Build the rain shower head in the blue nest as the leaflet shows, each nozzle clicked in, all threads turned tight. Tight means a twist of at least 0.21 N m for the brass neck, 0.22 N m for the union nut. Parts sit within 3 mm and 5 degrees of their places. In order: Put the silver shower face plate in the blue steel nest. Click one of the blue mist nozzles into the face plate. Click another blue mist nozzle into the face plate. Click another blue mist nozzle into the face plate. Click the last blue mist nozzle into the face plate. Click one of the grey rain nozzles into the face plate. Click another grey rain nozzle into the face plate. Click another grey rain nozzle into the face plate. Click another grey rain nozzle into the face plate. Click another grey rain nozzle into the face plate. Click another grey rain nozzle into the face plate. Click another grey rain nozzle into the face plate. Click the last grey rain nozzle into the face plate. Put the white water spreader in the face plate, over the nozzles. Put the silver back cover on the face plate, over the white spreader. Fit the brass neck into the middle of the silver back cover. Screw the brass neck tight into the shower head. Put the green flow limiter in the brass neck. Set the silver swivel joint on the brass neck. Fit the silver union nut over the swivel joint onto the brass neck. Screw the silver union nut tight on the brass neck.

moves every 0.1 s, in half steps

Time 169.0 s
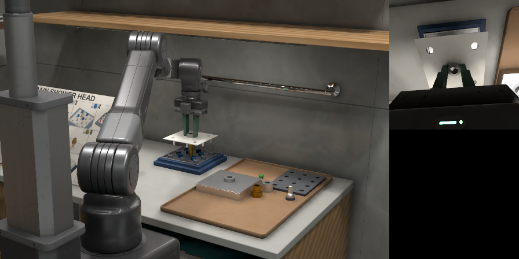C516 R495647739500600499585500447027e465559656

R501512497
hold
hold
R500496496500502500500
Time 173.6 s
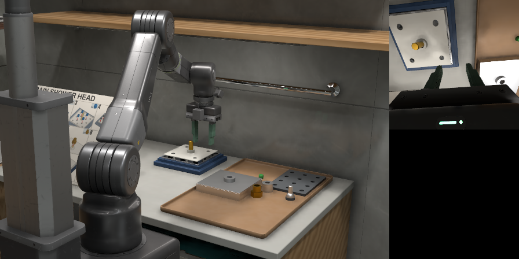C516 R507647715500600500585500447051e471543643

R547508402
R547510402500502500500
R545512402
R543514403
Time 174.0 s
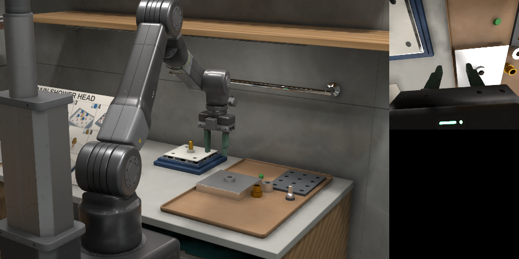C516 R516649697500600500584500446051e476534632

R542520410
R538526421
R528528438
R517526462
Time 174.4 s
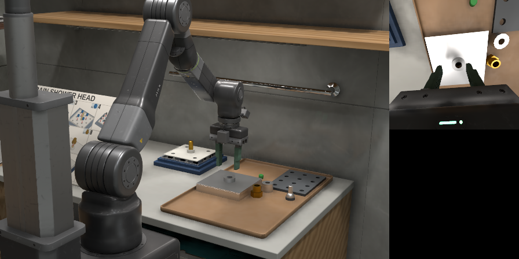C516 R525654678500600500584500446051e481532627

R507518482
hold
hold
hold
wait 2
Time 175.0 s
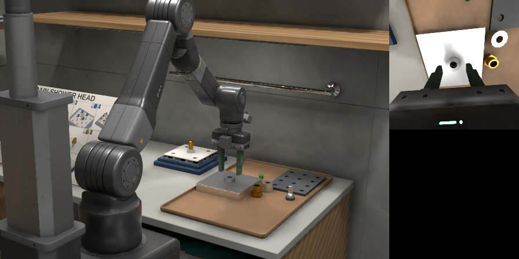C516 R526657676500600500584500446051e483532627

R498500501
hold
hold
hold
R497508499
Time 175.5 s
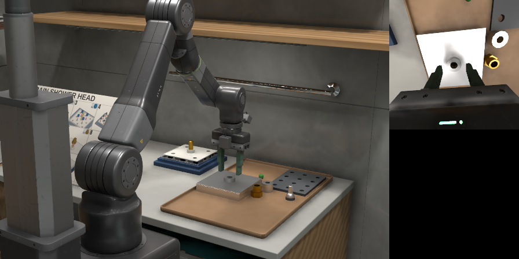C516 R526657676500600500584500446051e482533627

R497518499
R500522500
R500518500
R499514498
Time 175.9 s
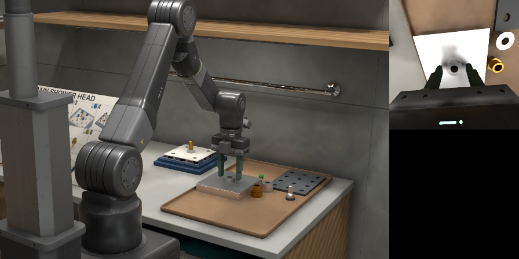C516 R526661676500600500584500446051e484535629

R498512496
R499508498
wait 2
R499498498500500500460
R499498498500500500460
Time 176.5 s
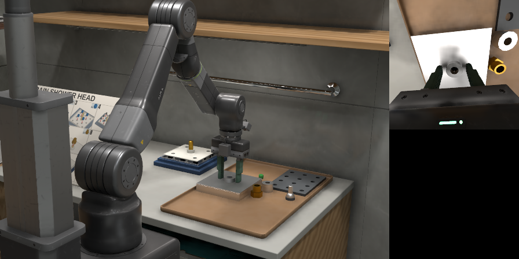C516 R526663676500600499584500446051e484536630

R499498498500500500460
hold
R499498498502500499465
hold
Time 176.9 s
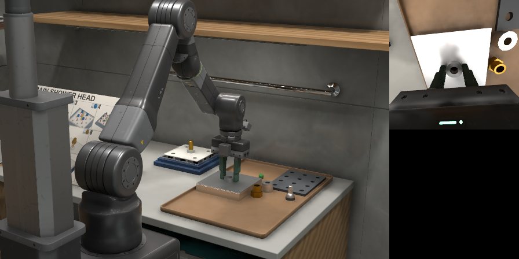C516 R526663676500600500584500446036e484535630

R499496498
R498484501
R496470506
R488450523
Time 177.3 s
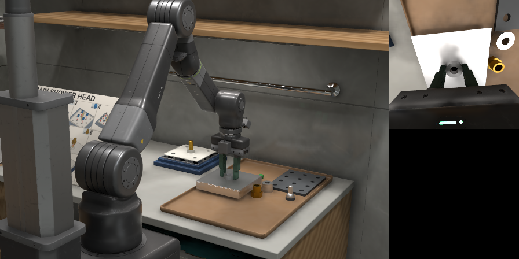C516 R526660677500600500584500446036e483534629

R477438543
R467438566
R460446580
R457454588
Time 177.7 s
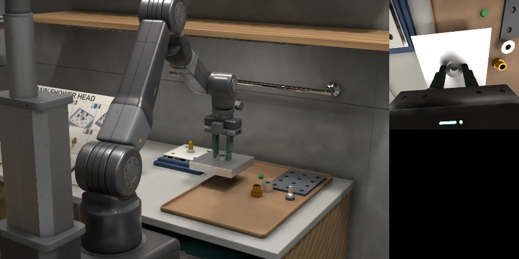C516 R520648690500600500584500446036e477533630

R455458589
R454464591
R455468593
R453472594500498500500
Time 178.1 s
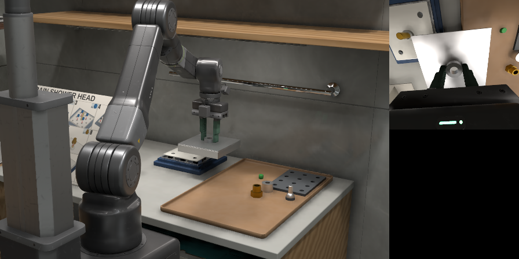C516 R510640710500600500584499446036e471538638

R453474594
R453478594
R456484591
R461498577
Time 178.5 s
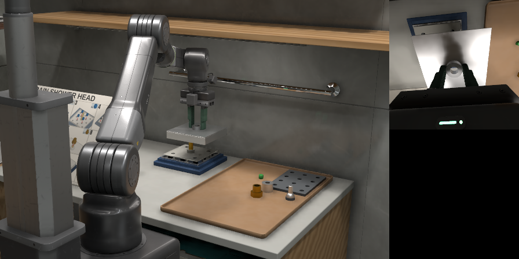C516 R501636728500600499585499447036e467549649

R470514561
R483534536
R492546512
R500544500
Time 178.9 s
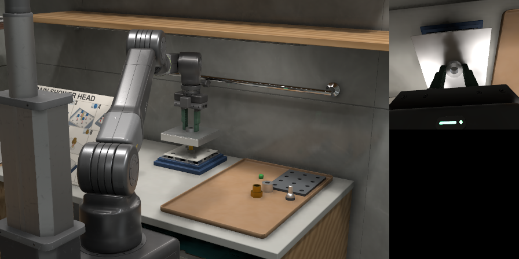C516 R495643740500600499585499447036e465558656

R501534497
R501518497
hold
hold
hold
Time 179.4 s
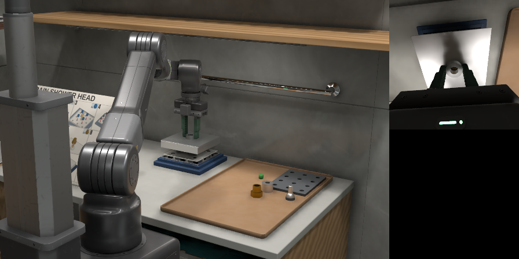C516 R495648740500600500585499447036e465560657

hold
R502498495
R502496495
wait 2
R501498497
hold
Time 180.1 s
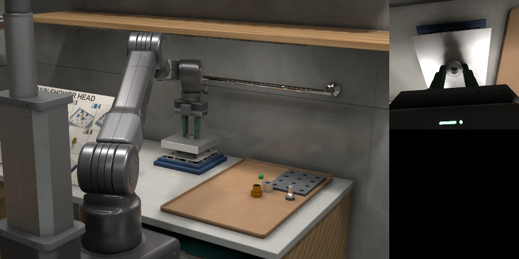C516 R496648739500600500585499447036e465560657

R501498497
R499502498
R499504498500502500500
R500506496
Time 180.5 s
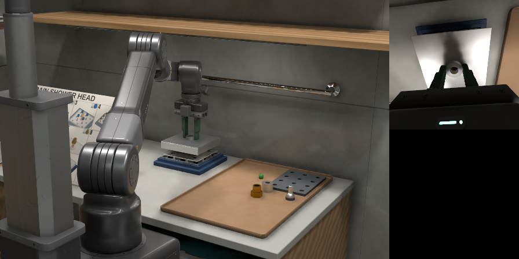C516 R496649740500600499584499446036e465560657

R500510496
R501518497
R501524497
R501526497
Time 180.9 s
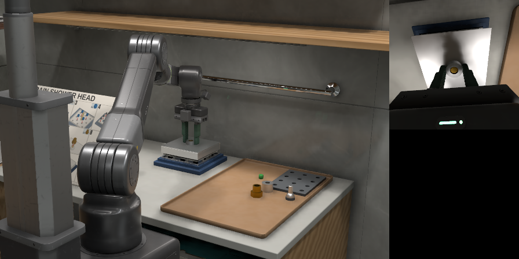C516 R496654739500600499584499446036e465562658

R501522497
R499514498
R499506498
hold
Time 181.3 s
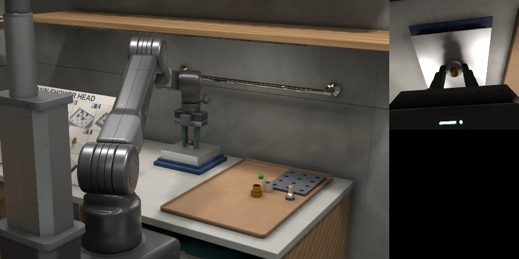C516 R496657740500600500584500446036e466563659

hold
R501498497500500500510
R501498497500500500508
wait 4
R501496497
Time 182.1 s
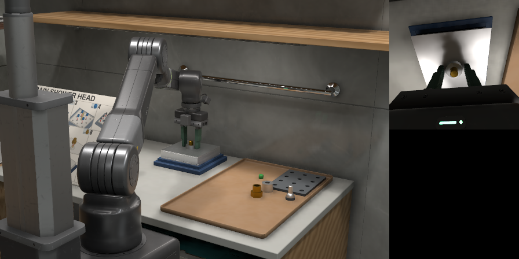C516 R496657740500600500584500446044e466563659

R501484497
R500468496
R504456489
R511456480500500500503
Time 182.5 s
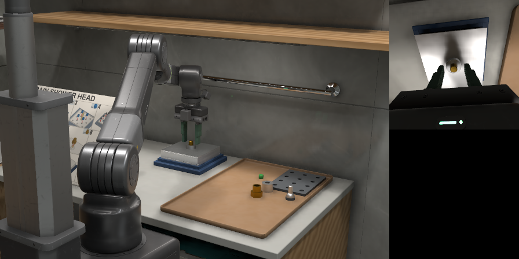C516 R496653739500600500584500446044e466560657

R528462458
R543472432
R554482414
R558490408
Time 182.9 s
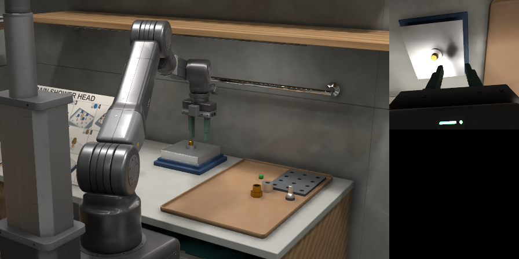C516 R504646726500600500584500446047e469549649

R559496405
R559500405
R559504405
R559506405
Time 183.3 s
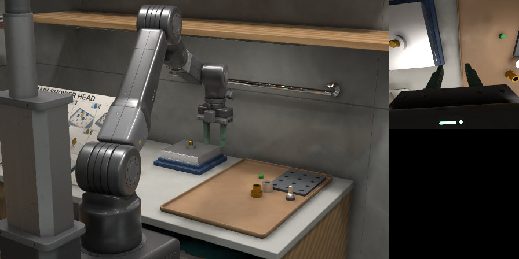C516 R517646706500600500584500446047e476539638

R557506406500502500500
R557506406
R557510406
R557514406
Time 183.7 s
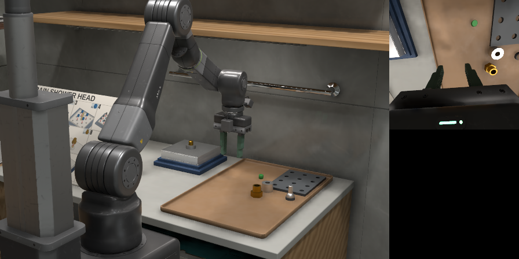C516 R530648686500600500584500445047e482534628

R558516408
R557518410
R551524417
R544530429499502498500
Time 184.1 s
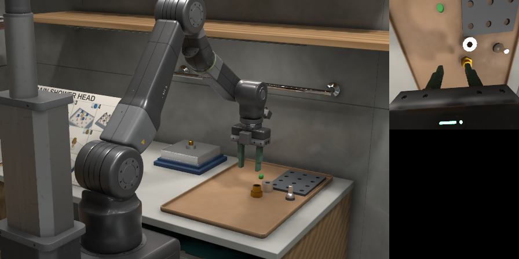C516 R541652669500600500584501445047e490532621

R530532452
R513526475
R502514490
hold
